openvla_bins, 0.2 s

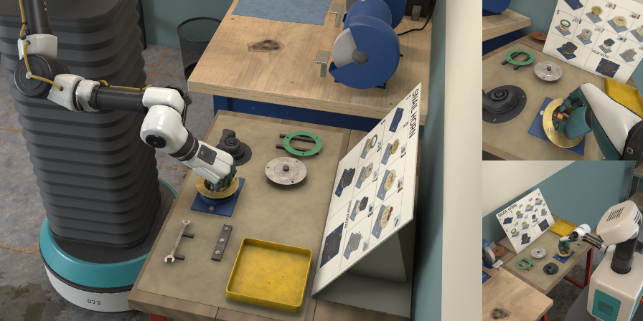R -49 41 1438, 6 51 86, 96 20 -19, 10, tips 16 29 124, 16 63 125, 7 45 65, -10 42 57, -22 41 52. Base. Camera 1010, 0 -76 -65

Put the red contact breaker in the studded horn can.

128 128 128 128 128 128 38 128 128 128 128 128 128 128 128 128 128 128 128 128 128 128 128 128 128
